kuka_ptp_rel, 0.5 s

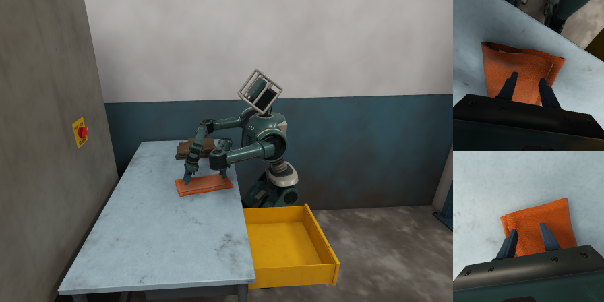R joints 86 0 -94 78 -113 79 72, 510 93 860, 34 5 -94, 15 -99 0, 46. L joints 90 25 -98 132 79 -87 -62, 291 55 862, 11 1 -99, -16 99 -1, 44. Torso joints 330. Base. Camera 448 1542 1686, -11 -91 -41, -99 13 -1

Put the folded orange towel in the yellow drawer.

R: PTP_REL {A1 -1.57, A2 2.17, A3 -0.79, A4 -0.10, A5 -0.60, A6 -2.04, A7 -2.10}
R: GRIP(85.1)
L: PTP_REL {A1 -1.99, A2 -2.75, A3 -1.87, A4 -3.54, A5 -0.51, A6 2.83, A7 -0.36}
L: GRIP(84.7)
SET_torso({t1 -1.7})
